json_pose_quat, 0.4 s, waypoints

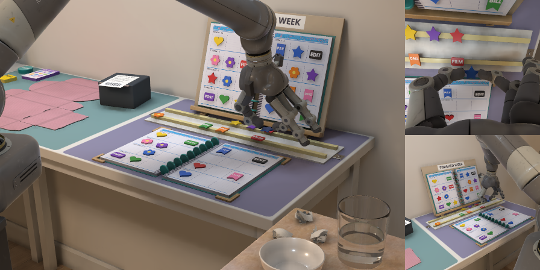R 491 -526 56, 18 -12 -98, -41 -91 4, 26, tips 0 -28 158, 30 111 167, 0 21 160, -30 111 168. Base. Camera -916 -667 589, 91 20 -36, 20 -98 -2
{"arm": {"position": [0.491, -0.526, 0.056], "rotation": [0.040, 0.972, -0.206, 0.101], "gripper": 0.026, "thumb": [0.000, -0.028, 0.158], "index": [0.030, 0.111, 0.167], "middle": [0.000, 0.021, 0.160], "ring": [-0.030, 0.111, 0.168]}, "base": [0.000, 0.000, 0.000]}

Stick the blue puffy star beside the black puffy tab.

{"arm": {"position": [0.430, -0.480, 0.043], "rotation": [0.045, 0.973, -0.205, 0.098], "gripper": 0.011, "thumb": [0.000, -0.025, 0.157], "index": [0.030, 0.112, 0.167], "middle": [0.000, 0.018, 0.159]}}
